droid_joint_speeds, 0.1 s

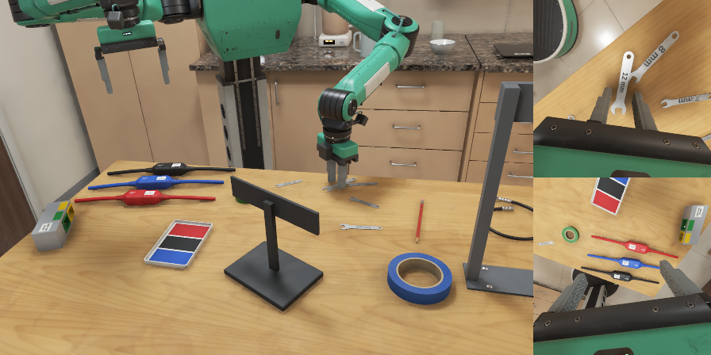R joints 106 65 -95 101 -81 99 -144, 562 -408 1200, 0 0 -100, 0 -100 0, 110. L joints 72 13 -91 70 -105 79 -23, 653 24 888, -1 0 -100, 99 16 -1, 32. Torso joints 742. Camera 1522 -428 1458, -83 25 -49, 33 94 -8

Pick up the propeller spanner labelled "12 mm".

[0.00, 0.00, 0.00, 0.00, 0.00, 0.00, 0.00, 0.00, -0.02, -0.01, -0.01, -0.04, -0.01, -0.03, -0.02, 0.71, 0.000]
